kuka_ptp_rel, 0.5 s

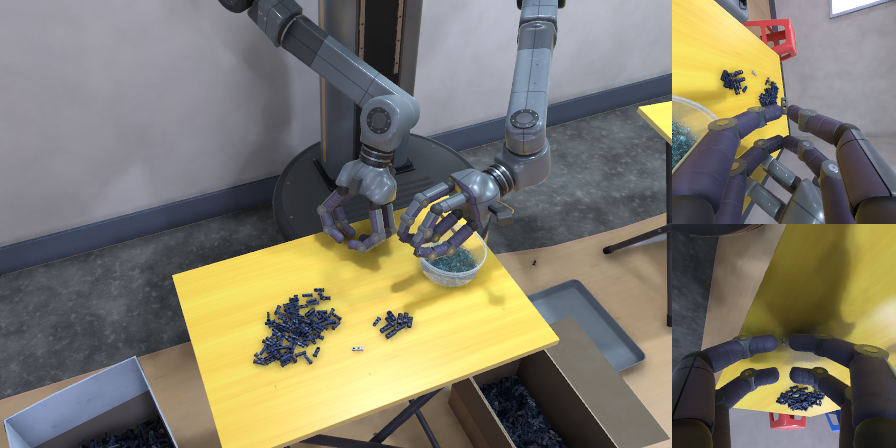R joints -31 13 -26 107 -29 -74 4, 355 -243 507, 23 -35 -91, 84 54 0, 11, tips 22 -16 155, 22 15 156, -22 15 156, -22 -16 156. L joints -1 14 -37 92 87 -42 84, 478 -173 615, 19 -95 -25, -15 -28 95, 3, tips 22 11 176, 22 -11 176, -22 -7 175, -22 7 175. Torso joints 571. Camera 1151 -582 1441, -65 25 -71, 36 93 0

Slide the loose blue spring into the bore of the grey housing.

R: PTP_REL {A1 -0.04, A2 0.03, A3 0.03, A4 0.22, A5 0.03, A6 -0.13, A7 -0.10}
R: GRIP(0.0)
R: SET_thumb({thumb_x 0.0, thumb_y 5.6, thumb_z 0.3})
R: SET_index({index_x 0.0, index_y -6.0, index_z 0.4})
R: SET_middle({middle_x 0.0, middle_y -7.6, middle_z 0.1})
R: SET_ring({ring_x 0.0, ring_y 7.8, ring_z 0.1})
L: PTP_REL {A1 -0.03, A2 0.02, A3 0.00, A4 0.07, A5 -0.02, A6 0.01, A7 0.02}
L: GRIP(0.0)
